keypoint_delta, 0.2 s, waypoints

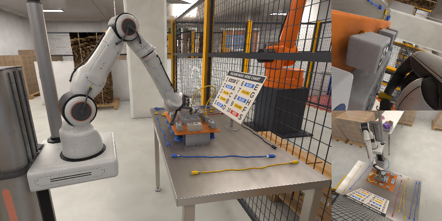R 168 351 1206, 81 37 45, -47 -4 88, 0, tips 26 51 154, 26 79 156, 9 64 89, -15 61 79, -32 59 72. Base. Camera 1368, 0 28 96, 100 1 0

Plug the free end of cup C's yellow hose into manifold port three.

R499504499500500500500500500t504522489i504479488m500500500r501501500l501500500 B500500500
